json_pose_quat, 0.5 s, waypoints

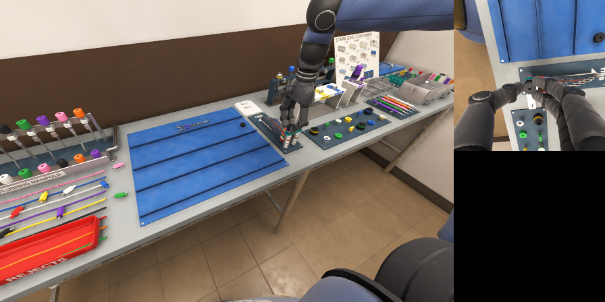R 628 -404 120, 0 0 -100, 100 3 0, 14, tips 0 -22 176, 15 15 178, -15 15 178. Base. Head -14 44. Camera 134 -27 537, 69 -17 -70, -24 -97 0
{"arm": {"position": [0.628, -0.404, 0.120], "rotation": [0.000, 0.695, 0.719, 0.002], "gripper": 0.014, "thumb": [0.000, -0.022, 0.176], "index": [0.015, 0.015, 0.178], "middle": [-0.015, 0.015, 0.178]}, "base": [0.000, 0.000, 0.000], "head": [-0.246, 0.770]}

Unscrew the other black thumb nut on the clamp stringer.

{"arm": {"position": [0.629, -0.405, 0.121], "rotation": [0.001, 0.300, 0.954, 0.004], "gripper": 0.000, "thumb": [0.000, -0.011, 0.173], "index": [0.015, 0.008, 0.176], "middle": [-0.015, 0.009, 0.176]}, "head": [-0.244, 0.771]}
